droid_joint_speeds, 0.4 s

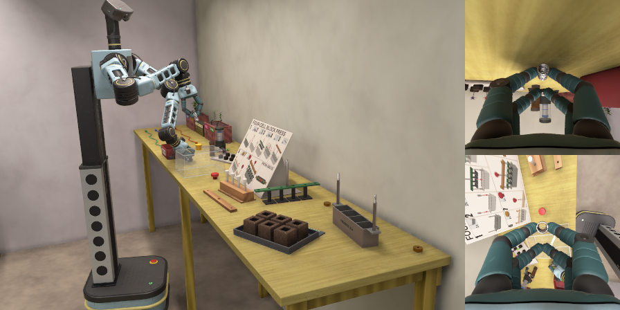R joints 29 68 -26 131 -116 98 41, 422 -293 318, 26 -5 -96, -96 -11 -26, 11, tips 19 -14 131, 19 14 131, -19 6 128, -19 -6 128. L joints 61 -4 -132 77 -140 89 -114, 387 84 27, 50 49 -71, -70 71 0, 13, tips 18 15 130, 19 -14 131, -19 -9 129, -19 9 129. Torso joints 904. Base. Camera 400 -2317 622, 9 97 -24, 99 -10 -4

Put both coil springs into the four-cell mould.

[0.00, 0.00, 0.00, 0.00, 0.00, 0.00, 0.00, 1.00, 0.000, 0.000, 0.000, 0.000, 0.000, 0.000, 0.000, 0.000, 0.000, 0.000, 0.000, 0.000, 0.04, 0.02, 0.01, 0.06, 0.01, 0.03, 0.01, 1.00, 0.000, 0.000, 0.000, 0.000, 0.000, 0.000, 0.000, 0.000, 0.000, 0.000, 0.000, 0.000, 0.000, 0.000, 0.000, 0.000]
